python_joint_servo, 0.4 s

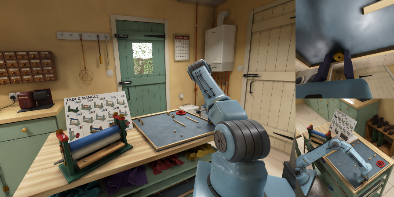R joints 63 57 -34 85 21 59 14, 140 -586 883, 0 1 -100, 67 -75 -1, 33. Torso joints 552. Base. Camera 144 460 1291, 41 -89 -21, -91 -41 -6
arm.servo_j([1.092, 0.988, -0.588, 1.484, 0.370, 1.025, 0.243])
arm.gripper.move(0.033)
torso.move(0.552)
base.move(0.000, 0.000, 0.000)

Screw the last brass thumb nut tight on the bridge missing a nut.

arm.servo_j([1.093, 0.985, -0.586, 1.487, 0.369, 1.022, 0.235])
arm.gripper.move(0.000)
